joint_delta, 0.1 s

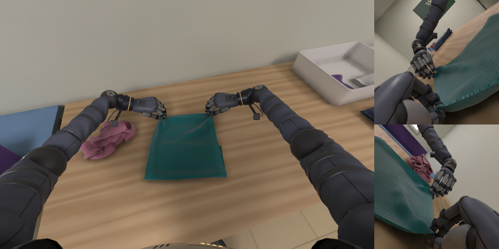R joints 55 20 -51 34 121 -76 -109, 629 -108 833, 11 50 -86, -11 86 49, 0, tips 17 43 123, 22 59 126, 4 54 125, -12 49 122, -28 51 109. L joints 47 28 -47 54 117 -69 -100, 604 117 834, 14 -48 -87, 6 88 -48, 0, tips 16 -45 122, 19 -61 127, 4 -54 125, -13 -51 122, -28 -52 109. Torso joints 709. Base. Head 0 53. Camera 125 0 1412, 61 0 -80, 0 -100 0

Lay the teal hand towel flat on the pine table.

R504495499488498498496500t499501498i499497497m500505499r500507500l499511501 L502497500494499499499500t500501499i501505497m500495500r500490500l500491500 B500500500 E500501
